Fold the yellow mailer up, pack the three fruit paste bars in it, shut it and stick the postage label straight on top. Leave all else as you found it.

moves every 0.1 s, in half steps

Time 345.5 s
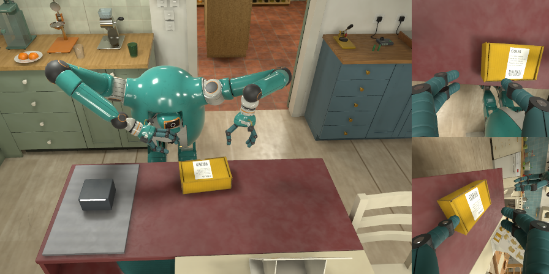C540 R462732512583556497555417487069t500456645i512543647m488543646e356657534 L535727512484598488403483486070t500544646i512457647m488458647e586687579

hold
hold
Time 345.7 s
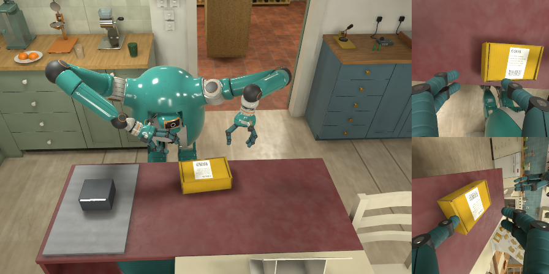C540 R462732512583556497555417487069t500456645i512543647m488543646e356657534 L535727512484598488403483486070t500544646i512457647m488458647e586687579

done
